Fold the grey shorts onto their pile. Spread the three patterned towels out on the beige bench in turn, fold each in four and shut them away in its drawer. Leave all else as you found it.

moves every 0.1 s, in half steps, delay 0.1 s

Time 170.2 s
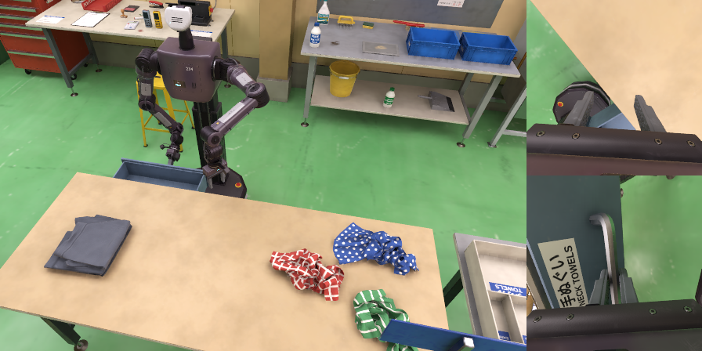C546 R357900643482549414510587548014e334804694 L448820543499600500421499438060e498725592

R511500551e509496533
R510500549e507494531
hold
hold
hold
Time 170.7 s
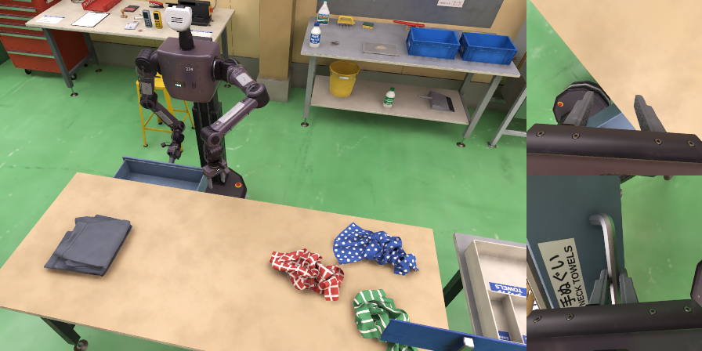C546 R358900648482549414510587548014e336803698 L448820543499600500421499439060e498725592

R508500537
R511500551e513494530
R510500547e508494529
Re501496514
hold
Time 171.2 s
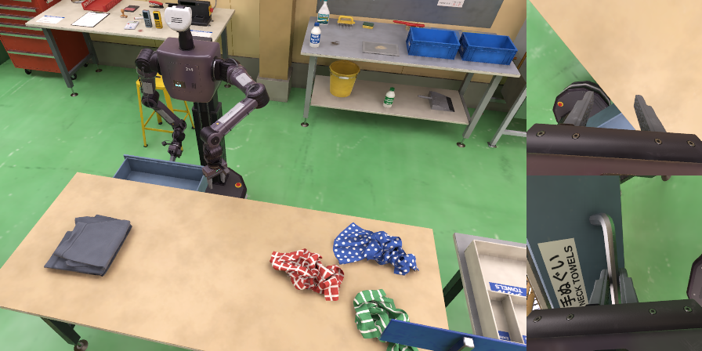C546 R359900652483549414510587548014e338803702 L448821543499600500421499439060e498725592

hold
R508500537
R511500553e515492532
R510500549e513492530
Re503494514
